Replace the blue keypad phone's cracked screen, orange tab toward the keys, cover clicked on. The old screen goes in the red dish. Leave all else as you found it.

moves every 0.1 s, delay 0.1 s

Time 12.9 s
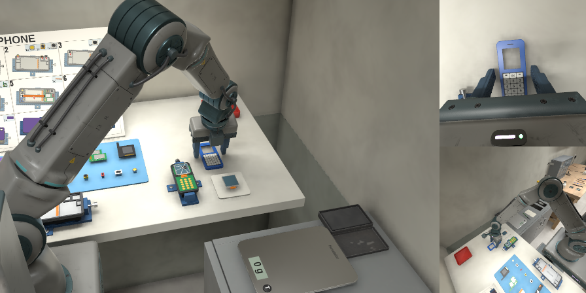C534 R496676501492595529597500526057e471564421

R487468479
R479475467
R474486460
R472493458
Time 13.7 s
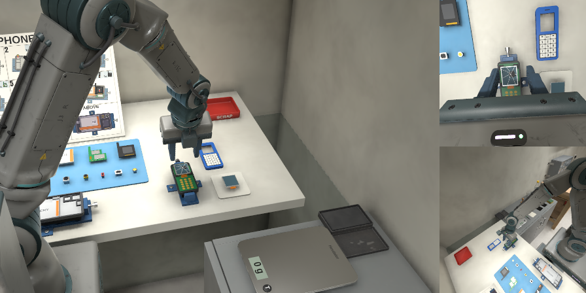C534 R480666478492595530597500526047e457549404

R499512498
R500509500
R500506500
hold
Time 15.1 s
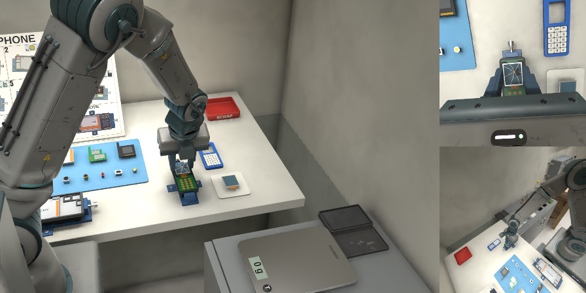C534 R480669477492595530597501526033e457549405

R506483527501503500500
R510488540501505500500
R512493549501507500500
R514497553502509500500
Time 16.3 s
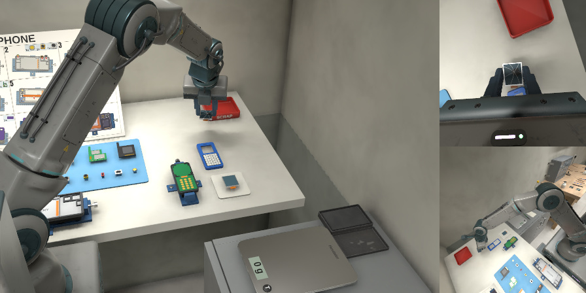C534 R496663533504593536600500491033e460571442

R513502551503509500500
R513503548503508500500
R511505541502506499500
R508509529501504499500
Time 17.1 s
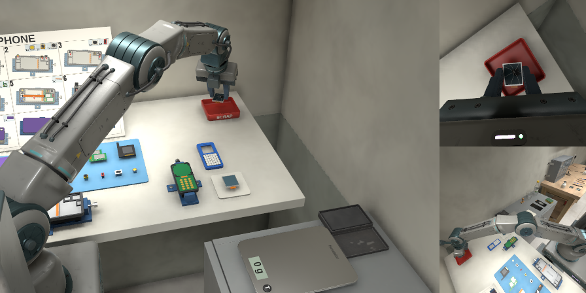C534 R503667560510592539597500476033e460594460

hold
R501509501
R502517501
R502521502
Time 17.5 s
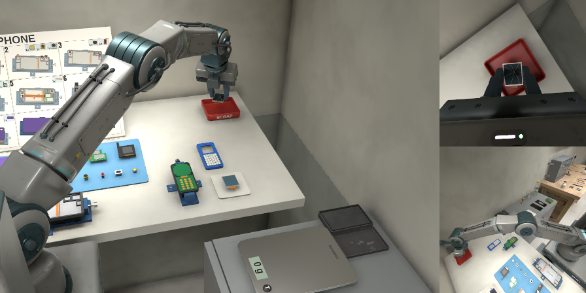C534 R503669560510592539597500476033e460596461

R502518501
R501515501
R501511501
R500508501
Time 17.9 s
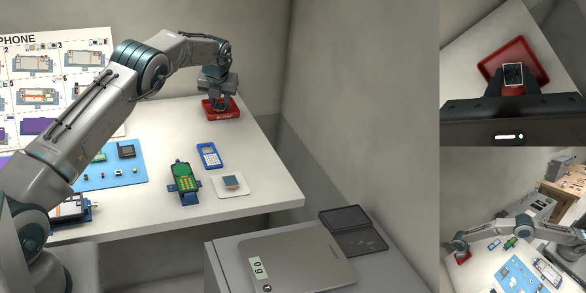C534 R504676561510592539597500476033e461600462

R500505500
R500503500
hold
hold
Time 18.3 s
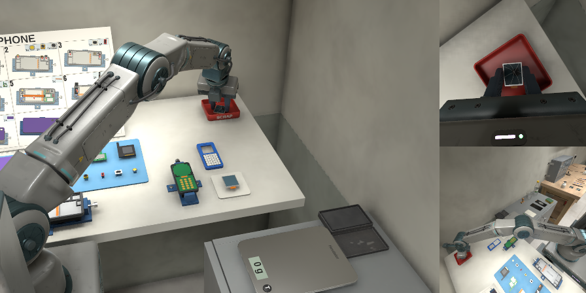C534 R504678561510592539597500476033e461601462

hold
R500501500500500500511
hold
hold
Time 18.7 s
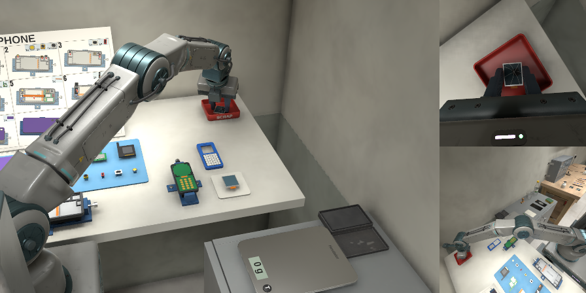C534 R504678561510592538597500476044e461601462

hold
R500498500
R500491500
R500482497
R501475484500498500500
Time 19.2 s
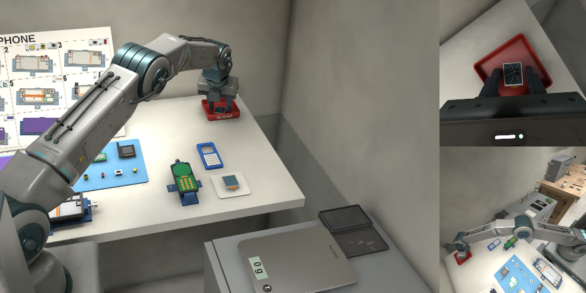C534 R504676561510592539597500476044e461599461

R502475468499496500503
R504481455499494500500
R504490449498493500500e513458462
R504497446498492500500
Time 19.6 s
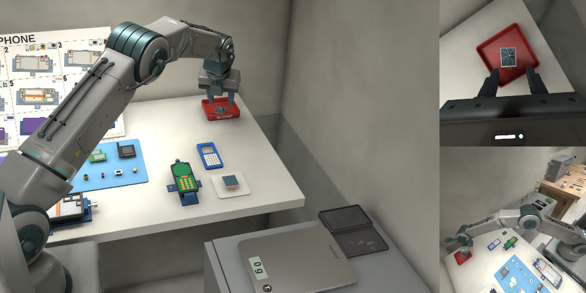C534 R505668547508592538598499482047e464581449

R504499445498490500500
R504500445497490500500
R505500445497490500500
R505500445497489500500
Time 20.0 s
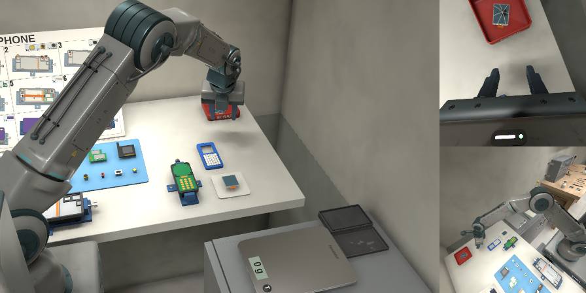C534 R506667524503593536600499495047e468569433

R505500445497489501500
R504500446498490501500
R504501446498490500500
R505500445498491500500
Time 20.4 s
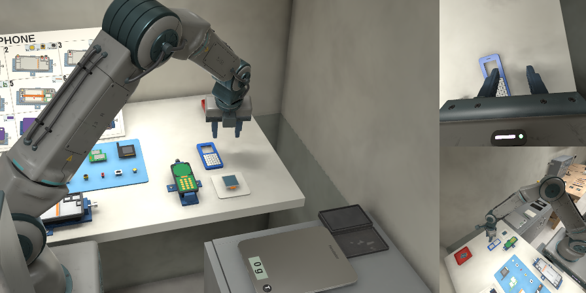C534 R507667501497594534599500510047e471562417

R505501446498491500500
R505502450498493500500
R504504457498494500500
R502506470
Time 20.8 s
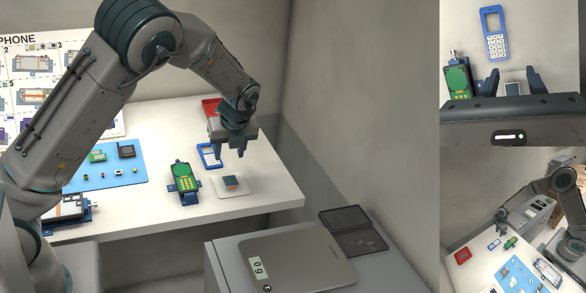C534 R508668480494595531598500522047e471557404

R501508482499498500500
R501506492
hold
hold
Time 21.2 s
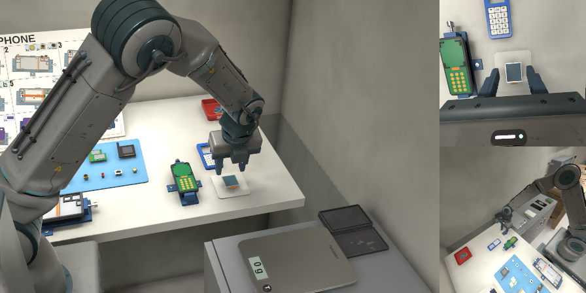C534 R509670473493595530597500525047e472557402

hold
R500506500
R500512500
R501513500500500501500
R501510500
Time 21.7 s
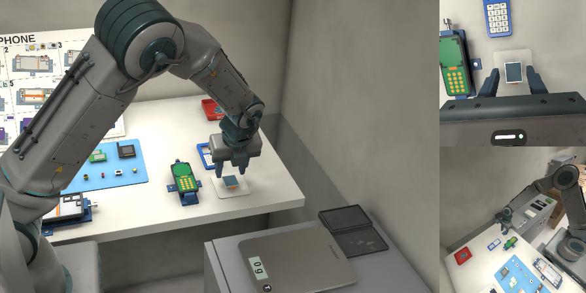C534 R509673473492595529597500524047e474559403

R501508500
R500506500
R500503500
hold
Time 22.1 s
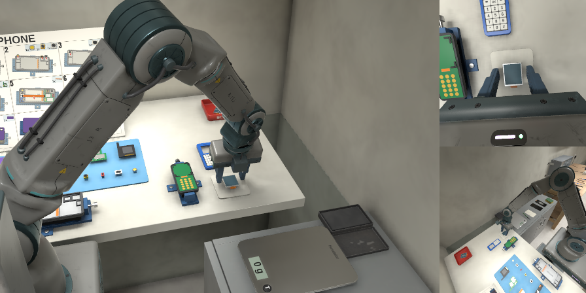C534 R509677473492595529597501524047e475561403

hold
R500500500500500500482
hold
hold
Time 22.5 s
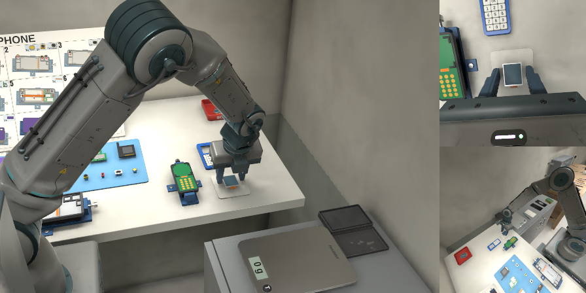C534 R509677473492595529597501524033e475561403

hold
R500496500
R499488500
R491481501499500500500
R477478502498500501500
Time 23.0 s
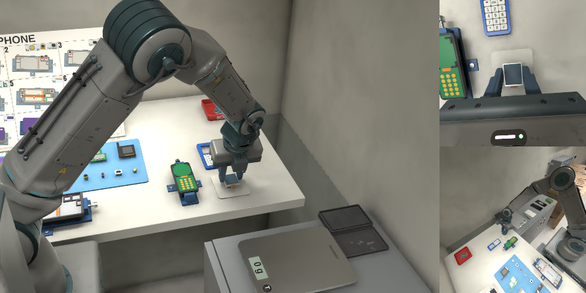C534 R509673473492595529597501524033e473558402

R462481505497499502500
R451488506497499502500
R449494506497499502500
R454498505497499502500
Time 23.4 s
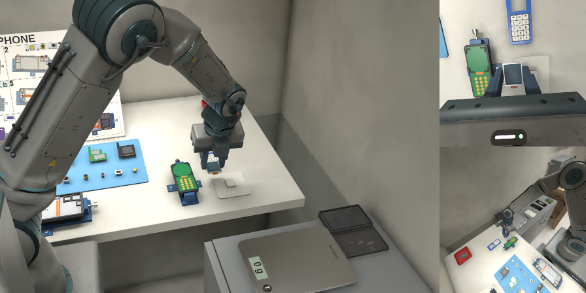C534 R493667475490596526597503525033e462551405

R465502503
R478507502499499501500
R489507501
hold
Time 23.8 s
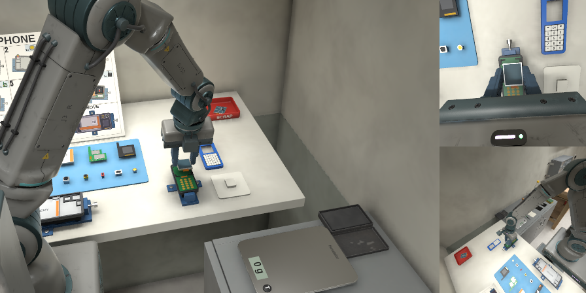C534 R479669477488596523596506526033e458550407

hold
R500500500
hold
R500501500499500501500
R501503500499501502500
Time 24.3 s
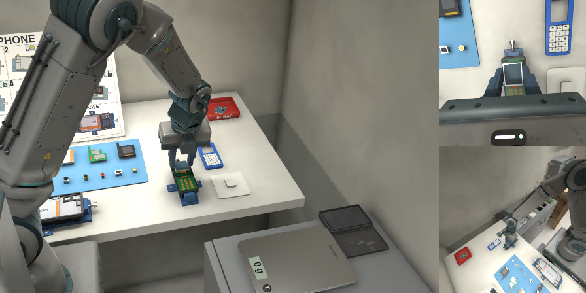C534 R479669477487597523596506526033e459550407

R501505500
R501505500500500501500
hold
R501501502
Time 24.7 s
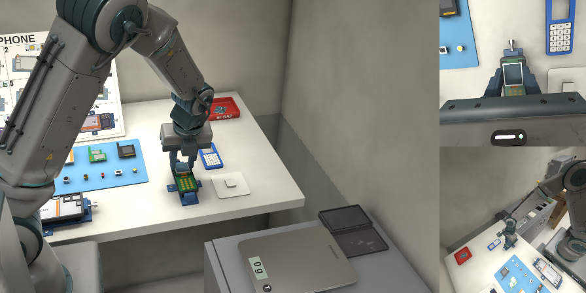C534 R480671477486596523596508526033e460551408

R501501502501500499500
R500501501503500498500
R500501500505500497500
R500501500504500497500
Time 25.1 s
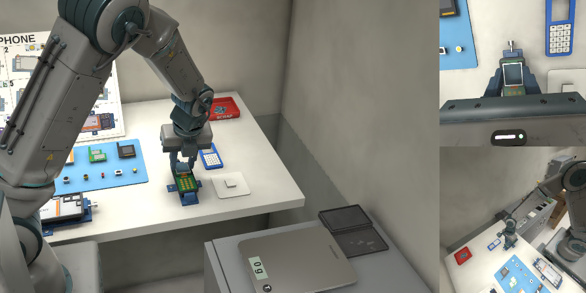C534 R480671477488596525596506526033e460551407

R500501500503500498500
hold
hold
hold
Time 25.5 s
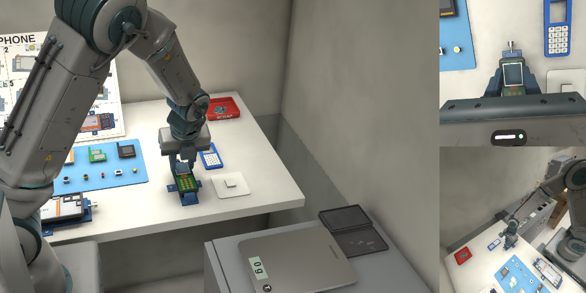C534 R480671477490595529597502526033e460551406

R500500500500500500511
hold
hold
hold
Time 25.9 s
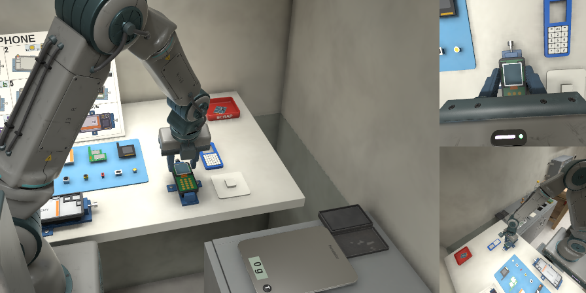C534 R480671477490595529597502526044e460551406

R501496501
R502489502
R506485510500500500520
R514488523
R521494535500500500500
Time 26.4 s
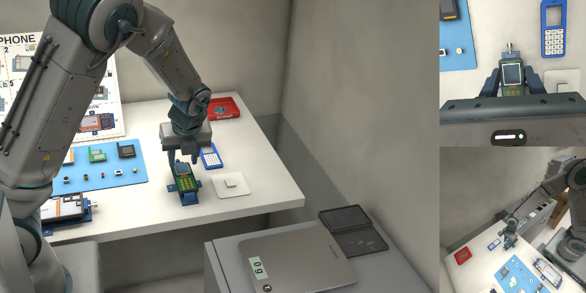C534 R482667480490595529597502526064e460551407

R526499541
R526503540501500499500e520522524
R523507536e519522522
R517511527501501499500e515519519
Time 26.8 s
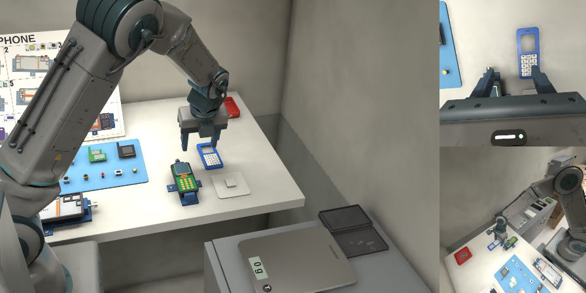C534 R492667496490595529596502526064e468559417

R509513516
R504512506
hold
hold
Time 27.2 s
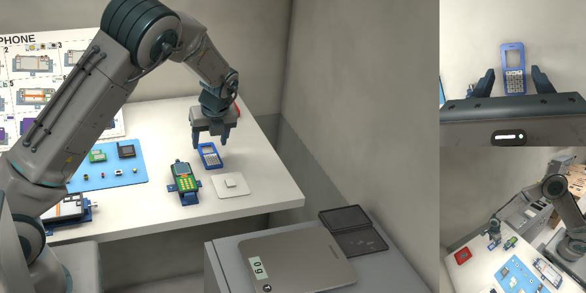C534 R496672502491595529597501526064e471563420

hold
R500507500
R500514500500500499500
R500516500
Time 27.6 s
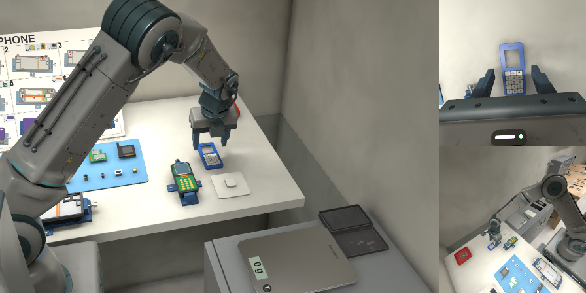C534 R496674502491595530597501525064e472564421

R500512500
R500509500
R500507500
hold
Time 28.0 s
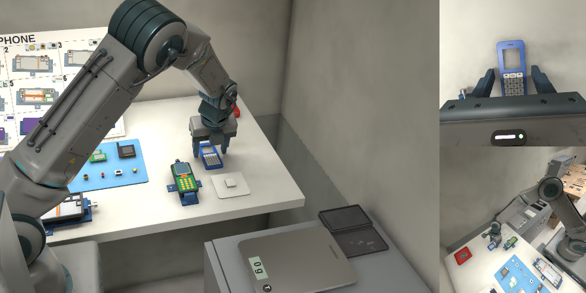C534 R496679502492595529597500526064e473566423

R500501500
R500500500500500500460
R500500500499500500460
R500500500500500500460
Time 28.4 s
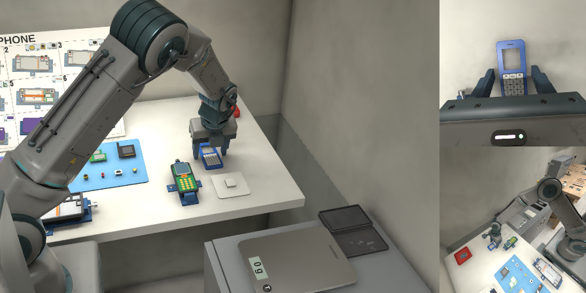C534 R496679502492595529597500526047e473567423

R500500500500500500490
R500498500500500500490
R500490500500500500490
R499480498
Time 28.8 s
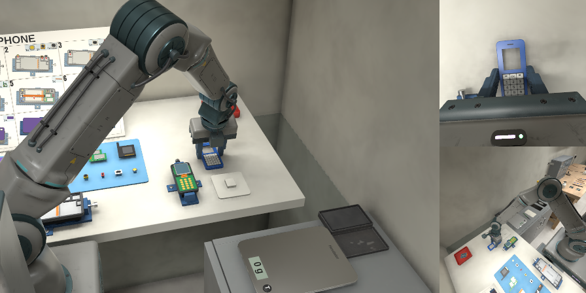C534 R496679502492595529597500526047e472566423

R495470489
R490467479
R485473466
R481484457
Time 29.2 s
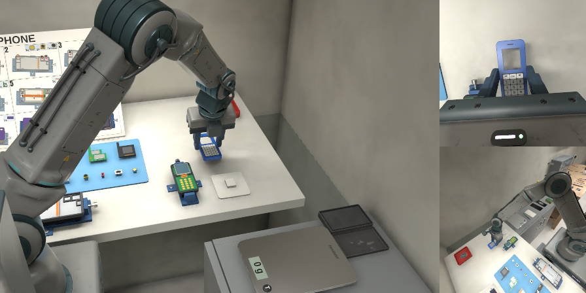C534 R493666494492595530597500525047e465556414

R479492453
R479496454500499500500
R482502460
R487507468
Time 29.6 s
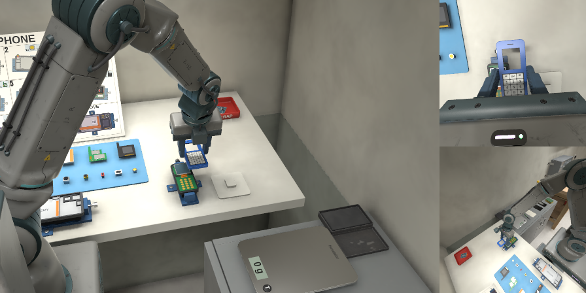C534 R485664477492595530597500526047e457548402

R493511481
R496513492
R499510499
hold
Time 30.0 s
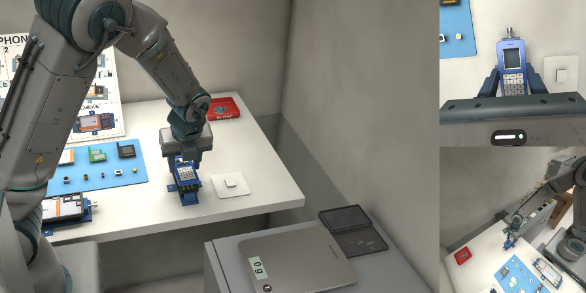C534 R481668470492595530597500526047e457548400

hold
hold
R500503500
R500506499
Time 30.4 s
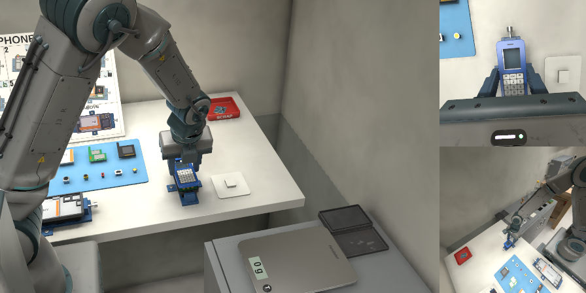C534 R481669471492595530597500526047e458548400

R500507499
R500506499
R500505500
R500504500501501500500
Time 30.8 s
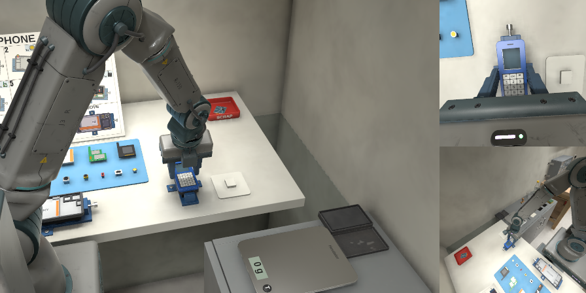C534 R481671470492595530596500526047e459549401

R500506500
R500509500500500500500
R500513500
R500517500
